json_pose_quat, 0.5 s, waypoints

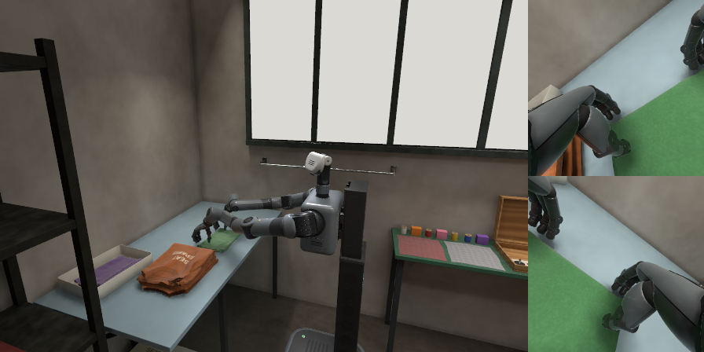R 759 -227 840, -5 7 -100, 100 2 -5, 48, tips 17 15 124, 26 79 125, 6 80 125, -15 79 121. L 769 -33 843, -3 -6 -100, -100 -1 3, 51, tips 17 -12 124, 26 -79 125, 6 -79 125, -15 -79 121. Base. Camera -167 1368 1680, 35 -90 -26, -93 -36 -1
{"right": {"position": [0.759, -0.227, 0.840], "rotation": [0.042, -0.700, -0.713, -0.009], "gripper": 0.048, "thumb": [0.017, 0.015, 0.124], "index": [0.026, 0.079, 0.125], "middle": [0.006, 0.080, 0.125], "ring": [-0.015, 0.079, 0.121]}, "left": {"position": [0.769, -0.033, 0.843], "rotation": [0.032, 0.710, -0.703, 0.008], "gripper": 0.051, "thumb": [0.017, -0.012, 0.124], "index": [0.026, -0.079, 0.125], "middle": [0.006, -0.079, 0.125], "ring": [-0.015, -0.079, 0.121]}, "base": [0.000, 0.000, 0.000]}

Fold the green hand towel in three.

{"right": {"position": [0.760, -0.226, 0.829], "rotation": [0.047, -0.700, -0.713, -0.005], "gripper": 0.046, "index": [0.026, 0.078, 0.125], "middle": [0.006, 0.078, 0.125], "ring": [-0.016, 0.079, 0.121]}, "left": {"position": [0.771, -0.033, 0.832], "rotation": [0.036, 0.710, -0.703, 0.003], "gripper": 0.044, "thumb": [0.017, -0.016, 0.124], "index": [0.026, -0.077, 0.125], "middle": [0.006, -0.078, 0.125], "ring": [-0.016, -0.079, 0.121]}}
